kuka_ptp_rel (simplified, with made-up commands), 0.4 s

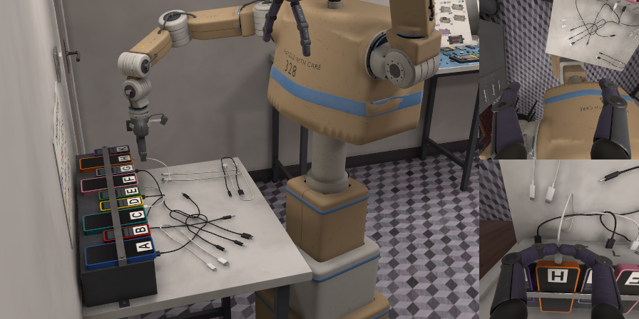R joints 84 46 -105 77 -69 -1 47, 421 -400 102, 2 -1 -100, 27 96 -1, 0, tips 0 -9 131, 0 7 130. L joints 169 6 -118 94 -73 77 -101, 256 124 559, 0 0 -100, 0 -100 0, 126, tips 0 75 146, 0 -74 147. Torso joints 617. Base. Camera 975 1107 870, -46 -77 -44, -85 52 -2

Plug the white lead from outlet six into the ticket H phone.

R: PTP_REL {A1 0.08, A2 -1.35, A3 -0.20, A4 -3.27, A5 -0.20, A6 1.56, A7 -1.66}
R: GRIP(0.5)
